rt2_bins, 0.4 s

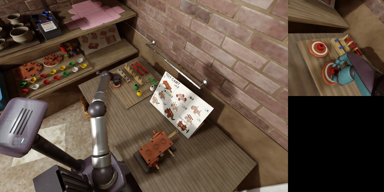R 483 618 839, 0 0 -100, 87 50 0, 19, tips 14 28 124, 23 62 125, 6 63 125, -9 40 59, -21 39 53. Base. Camera 164 -252 1865, 34 48 -81, 81 -59 -1

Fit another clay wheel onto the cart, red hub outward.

0 128 120 153 132 133 123 242 128 128 128 128 128 128 128 128 128 127 129 128 128 128 128 128 128 128
